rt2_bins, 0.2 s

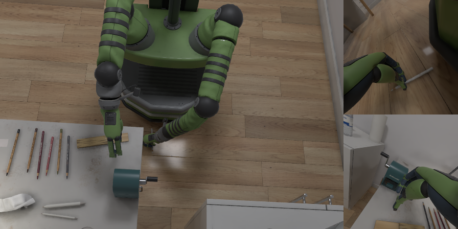R 710 -178 831, 22 8 -97, 97 0 23, 30, tips 15 18 147, 23 63 143, 6 63 143. L 417 -59 15, -1 12 -99, -8 99 12, 2, tips 15 -33 146, 23 -51 143, 6 -51 143. Camera 1112 -75 2015, -40 5 -91, -3 100 7

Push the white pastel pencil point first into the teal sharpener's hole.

0 128 128 128 128 128 128 192 128 128 128 128 128 128 128 128 128 128 128 131 128 128 128 255 128 128 128 128 128 128 128 128 128
